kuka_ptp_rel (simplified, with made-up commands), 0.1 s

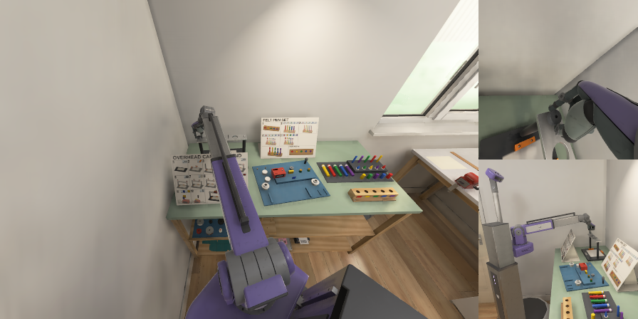R joints 32 95 256 21 -64 -36, 786 -369 1048, 0 0 -100, 100 1 0, 0, tips 2 34 122, 30 59 122, 7 35 81, -8 30 73, -18 31 64. Torso joints 683. Base. Head -49 44. Camera 11 108 1667, 48 -54 -69, -75 -66 0

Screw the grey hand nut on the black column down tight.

SET_thumb({thumb_x 1.3, thumb_y 0.4, thumb_z -0.6})
